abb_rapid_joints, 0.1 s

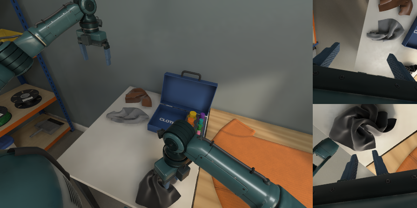R joints 74 63 -72 136 89 -100 14, 305 -225 112, -4 -4 -100, 86 -52 -2, 34. L joints 103 21 -71 45 82 -115 24, 595 229 309, 0 0 -100, 0 -100 0, 110. Torso joints 365. Base. Camera 78 -235 605, 73 24 -64, 35 -93 5
T_ROB_R: MoveAbsJ [73.9,62.5,-72.3,136.4,89.0,-100.3,13.8], vmax, fine, tool0;
T_ROB_R: g_MoveTo 33.9;
T_ROB_L: MoveAbsJ [103.1,20.9,-71.4,44.7,81.9,-115.0,24.0], vmax, fine, tool0;
T_ROB_L: g_MoveTo 110.0;
Set_torso [364.6];
Set_base [0.0,0.0,0.0];

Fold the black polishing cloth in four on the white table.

T_ROB_R: MoveAbsJ [72.6,63.6,-72.8,136.6,87.1,-99.0,5.3], vmax, fine, tool0;
Set_base [-0.1,0.2,0.0];
